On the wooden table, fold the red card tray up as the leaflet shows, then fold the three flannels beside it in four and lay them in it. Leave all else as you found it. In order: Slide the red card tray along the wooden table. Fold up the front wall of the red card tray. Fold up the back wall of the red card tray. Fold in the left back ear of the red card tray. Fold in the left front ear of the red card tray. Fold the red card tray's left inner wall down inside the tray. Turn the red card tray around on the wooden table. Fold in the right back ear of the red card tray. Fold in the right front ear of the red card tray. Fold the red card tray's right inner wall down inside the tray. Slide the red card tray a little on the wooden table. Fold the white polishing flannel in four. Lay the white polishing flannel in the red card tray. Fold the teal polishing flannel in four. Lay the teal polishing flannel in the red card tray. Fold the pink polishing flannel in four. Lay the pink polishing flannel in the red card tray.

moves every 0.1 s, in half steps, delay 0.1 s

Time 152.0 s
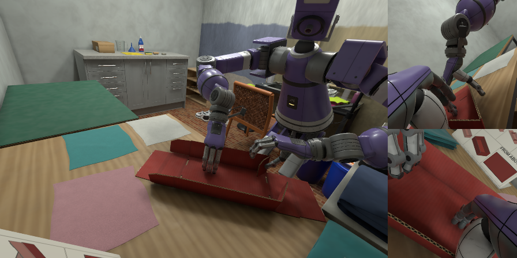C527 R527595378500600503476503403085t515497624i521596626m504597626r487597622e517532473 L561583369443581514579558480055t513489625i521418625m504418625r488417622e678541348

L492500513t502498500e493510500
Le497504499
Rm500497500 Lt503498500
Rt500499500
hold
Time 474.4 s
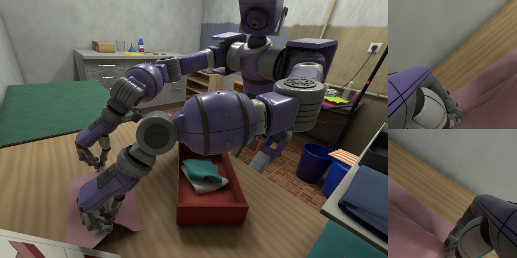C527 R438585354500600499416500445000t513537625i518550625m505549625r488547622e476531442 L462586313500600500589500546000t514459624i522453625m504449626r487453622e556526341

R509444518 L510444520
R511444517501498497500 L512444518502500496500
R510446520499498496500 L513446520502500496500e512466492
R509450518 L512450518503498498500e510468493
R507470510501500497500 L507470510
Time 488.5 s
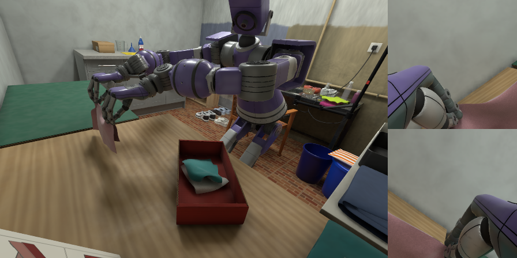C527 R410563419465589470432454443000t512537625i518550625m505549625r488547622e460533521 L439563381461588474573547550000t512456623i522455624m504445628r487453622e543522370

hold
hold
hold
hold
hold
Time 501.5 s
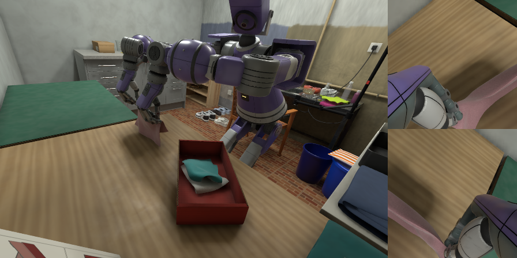C527 R442569441536590526431544442000t512537625i518550625m505549625r488547622e458522516 L471569403534590527575457550000t511456622i521456623m504445628r487453622e542519370

R517514511506500491500 L517516511506500491500
R509510506506500494500 L510508508506500494500
R504504502 L504502502
hold
hold
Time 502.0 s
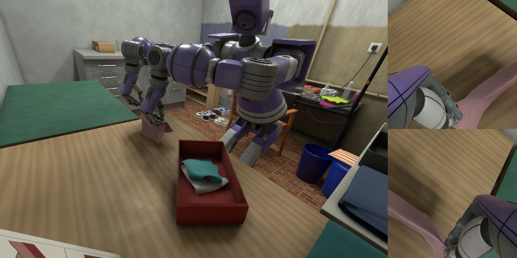C527 R445572443541586530434550445000t512537625i518550625m505549625r488547622e458523516 L474572405539586531572450548000t511456622i521456623m504445628r487453622e542521371

hold
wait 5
R506504506 L506504506
R514510510501500497500 L514510510501500497500
R517512511502500496500 L517512511502500496500
R514512510504500495500 L514512510504500495500
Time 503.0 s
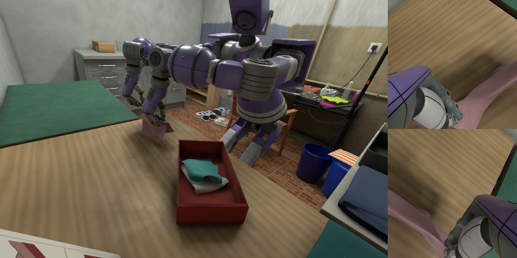C527 R447573444541586530434551445000t512537625i518550625m505549625r488547622e458524518 L476573407540586531571449548000t511456622i521456623m504445628r487453622e542521370

R505518504506500494500 L505520504506500494500
R496526498506500494500 L496526498505500492500
R491528494 L491526494e493506507
R490526492 L491526494e496506505
R491524494 L491524494e498510504
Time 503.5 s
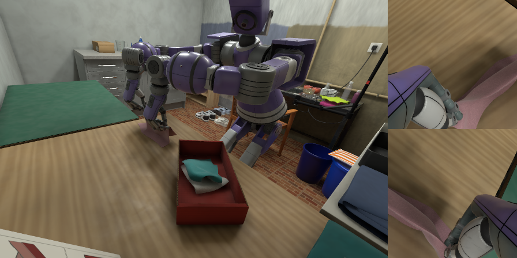C527 R448579445545583533437556447000t512537625i518550625m505547624r488547622e458527516 L476579407545583534568444547000t511456622i521456623m504445628r487453622e542524371

R491524494 L491524494e496510505
R488524493 L488524493
R491522494 L490522492
R495514496 L495514496
L499504498
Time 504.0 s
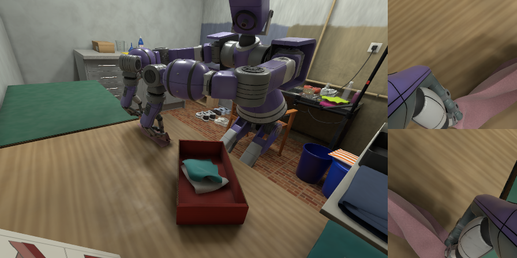C527 R445585443545583533437556447000t512537625i518550625m505547624r488547622e458529513 L474585405544583534568444547000t511456622i521456623m504445628r487453622e540527373

hold
hold
hold
hold
hold
hold
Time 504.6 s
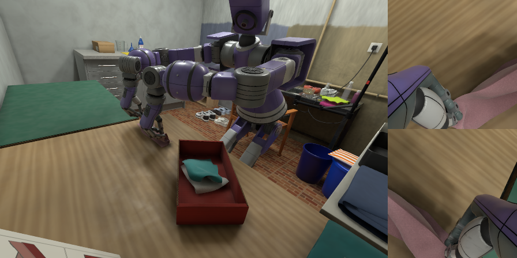C527 R445585443545583533437556447000t512537625i518550625m505547624r488547622e458529513 L474586405544583534569444547000t511456622i521456623m504444628r487453622e540527373

hold
hold
hold
hold
hold
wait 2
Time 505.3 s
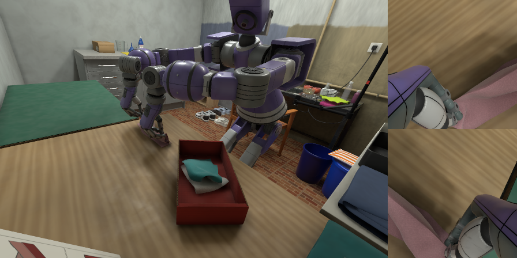C527 R445585443545583533436556447000t512537625i518550625m505547624r488547622e458529513 L474586405544583534569444547000t511456622i521456623m504444628r487453622e540527373

hold
hold
hold
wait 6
R505478504498500501500 L505478504499500503500
R509456506497500502500e496476517 L510456508
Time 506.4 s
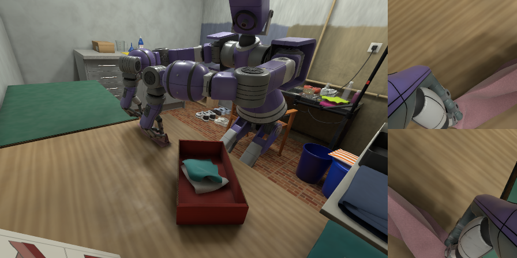C527 R445585443545583533437556447000t512538625i518550625m505547624r488547622e458529513 L474585405544583534569444547000t511456622i521456623m504444628r487453622e540527373

R512446507497498502500e496470517 L514446507498498504500
R512446507497498502500 L513446508498498504500
R512448507497500502500 L513448508498498504500
R512450507497500502500 L513448508499498503500
R510448508497500502500 L513448508499498503500
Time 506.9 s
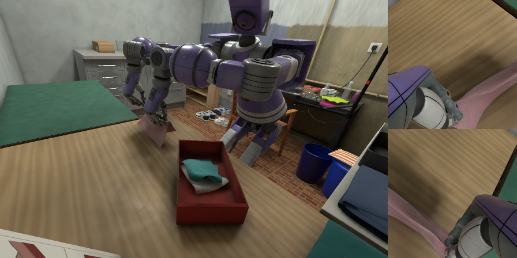C527 R448571445542585530435552444000t512538625i518550625m505547624r488547622e458523518 L477571408540586533570448549000t511456622i521456623m504444628r487453622e543521370

R513450508497500502500 L515452509499498503500e509472492
R528468517500500500500 L529468519e514478488
R545486528502498496500 L546486530503500498500e518492488
R551496534504498495500 L553496534504498495500
R551498534504500495500 L552498535504498495500
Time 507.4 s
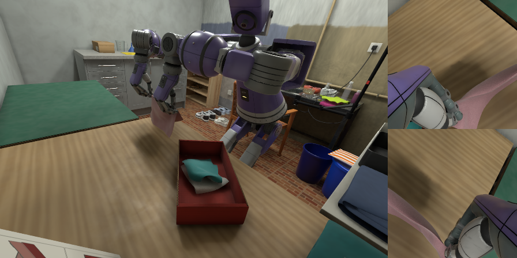C527 R456562450542586530436551443000t512538625i518550625m505547624r488547622e458520523 L486562413539586535570449549000t511456622i521456623m504444628r487453622e547516367

R551500534503500493500 L553500534504498495500
R550496532503498493500 L552496533504498495500
R550496532504498495500 L551496534504498495500
R551498534504498495500 L553498534504498495500
R551498534503500493500 L553498534506498494500e512496492
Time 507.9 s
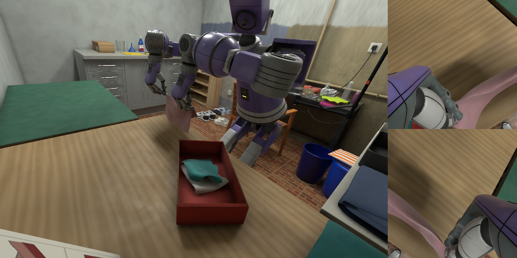C527 R470561459545583533438556444000t512538625i518550625m505547624r488547622e460520532 L500561423541583538567444549000t511456622i521456623m504444628r487453622e551517364

R550496532504500495500e507492522 L551498534
R539500527504500495500 L539500527502500496500
R530504521 L530502521
R526506519 L526506519502500496500
R525506517502498499500 L526506519
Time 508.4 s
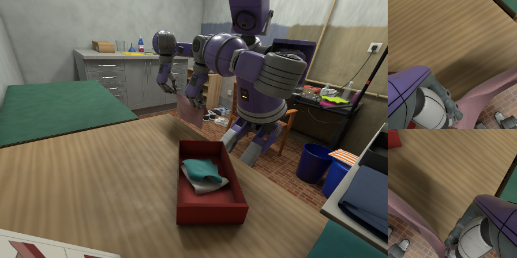C527 R481561467548580534441559445000t512538625i518550625m505547624r488547622e462519538 L512561431543581541565441548000t511456622i521456623m504444628r487453622e553516363

R526506519 L526506519
R526506519502500496500 L526506519502500499500
R525506517 L526506519
R525506517 L524506518502500499500
R526506519502500499500 L524506518501500497500
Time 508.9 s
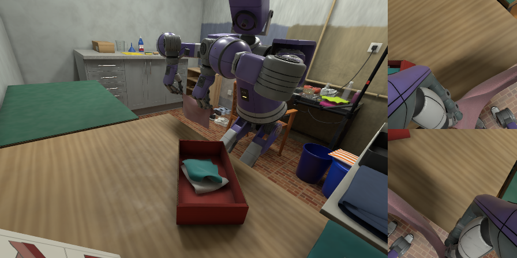C527 R489563472549579536442561446000t512538625i518550625m505547624r488547622e464520542 L519563436544580542564440548000t511456622i521456623m504444628r487453622e553518363

R524504518 L525506517501502497500
R515502512 L517504511
L505502504502500499500
L500500500
hold
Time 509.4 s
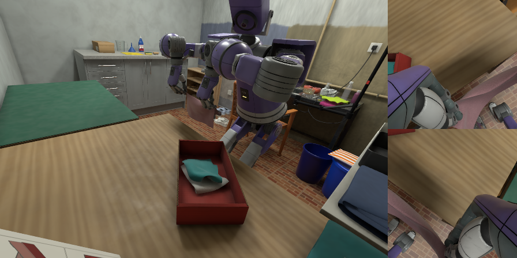C527 R493564475550579536442561446000t512538625i518550625m505547624r488547622e465520544 L524564439545579542563438547000t511456622i521456623m504444628r487453622e552519363

hold
hold
hold
hold
hold
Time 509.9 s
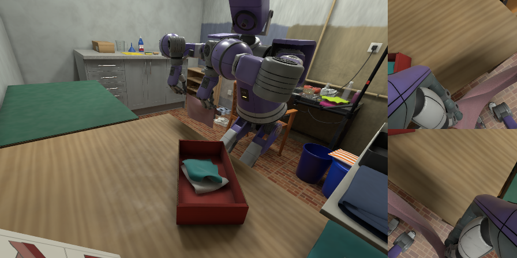C527 R493564475550579536442561446000t512538625i518550625m505547624r488547622e465520544 L523564439545578542563438547000t511456622i521456623m504444628r487453622e553519363

hold
hold
hold
hold
hold
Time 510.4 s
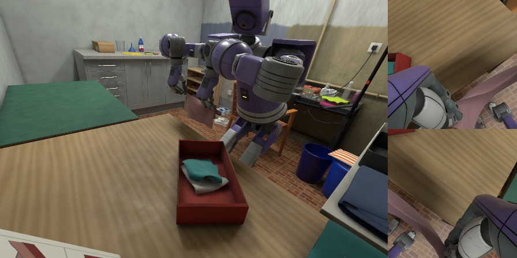C527 R493564475550579536442561446000t512538625i518550625m505547624r488547622e465520544 L523564439545578542563438547000t511456622i521456623m504444628r487453622e553519363

hold
hold
hold
hold
hold
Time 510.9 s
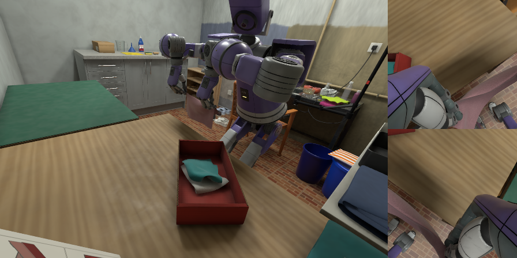C527 R493564475550579536442561446000t512538625i518550625m505547624r488547622e465520544 L523564439545578542563438547000t511456622i521456623m504444628r487453622e553519363

hold
hold
hold
hold
R500520500 L500518500
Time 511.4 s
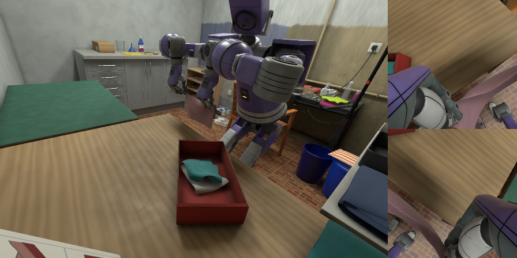C527 R493564475550579536442561446000t512538625i518550625m505547624r488547622e465520544 L523564439545578542563438547000t511456622i521456623m504444628r487453622e553519363

R500538500 L500538500
R501544502 L501544502
R503542501 L501542502
R503542501 L501542502
R500544500 L500544500
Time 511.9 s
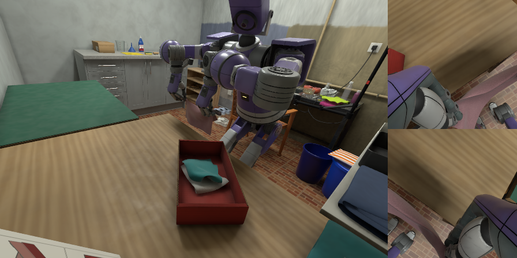C527 R493574475550579537442562446000t512538625i518550625m505547624r488547622e466523545 L524574439546578542563438547000t511456622i521456623m504444628r487453622e553525363

R501544502e502510503 L502544499e506520501
R500540500 L499540498e506516498
R487528492 L487528492499500503500
R475516483498500501500 L476516482
R470512479497500502500 L470512479497500502500
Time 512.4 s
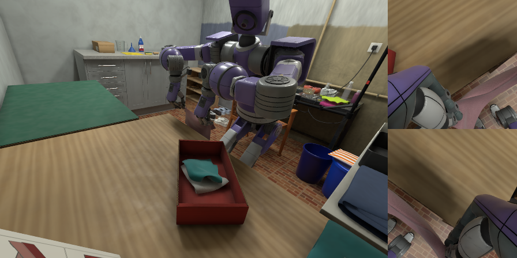C527 R491584474550579536442561446000t512538625i518550625m505547624r488547622e466527544 L521584437545579542564439547000t511456622i521456623m504444628r487453622e555530363

R470512479498500504500 L470512479497498502500
R470512479498500504500 L471510481498500504500
R470512479 L470512479
R469508477 L469510477
R466506474499500503500 L465508475
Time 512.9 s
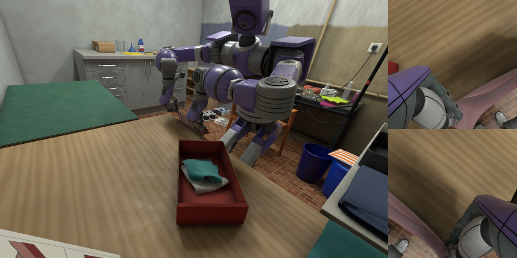C527 R483587468548580535441559445000t512538625i518550625m505547624r488547622e465529541 L513587432544580540565441548000t511456622i521456623m504444628r487453622e555531364

R465506475 L465506475498500501500
R465506475 L465504475
R465506475498500501500 L466504477e492492503
R464506474 L465506475498500501500
R465506475499500503500e492496477 L465506475
